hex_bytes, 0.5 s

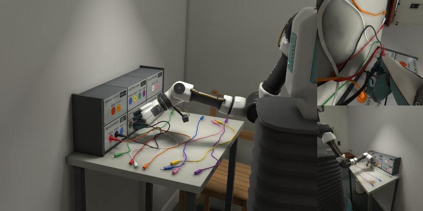R -83 570 1526, -74 55 39, -37 16 -92, 2, tips 18 34 107, 19 56 108, 6 45 64, -10 43 56, -22 42 51. Base. Camera 621, 1 30 95, 100 -2 0

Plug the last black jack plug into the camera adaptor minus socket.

7C37F2837800800800FFF7F585C7CD80B7B27CF800800800800800800800800800800800800
